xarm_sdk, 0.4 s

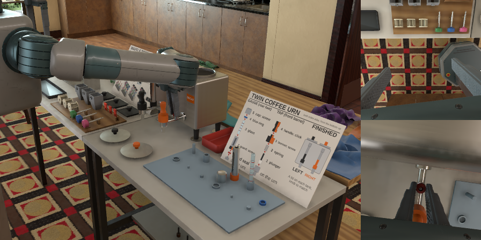R 686 -152 133, 16 -2 -99, -14 -99 0, 19. L 420 473 431, 0 0 -100, 0 -100 0, 128. Base. Camera -402 -1267 790, 65 64 -41, 71 -71 1
right.set_servo_cartesian([685.7, -151.9, 132.7, -179.8, -9.2, -8.0])
right.set_gripper_position(129)
left.set_servo_cartesian([419.9, 472.6, 431.1, 180.0, 0.1, 0.1])
left.set_gripper_position(850)
base.move(0.0, 0.0, 0.0)

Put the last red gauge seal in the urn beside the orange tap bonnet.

right.set_servo_cartesian([686.2, -152.3, 131.5, -179.9, -9.2, -8.0])
right.set_gripper_position(222)
left.set_servo_cartesian([419.8, 472.5, 431.2, 180.0, 0.1, 0.1])
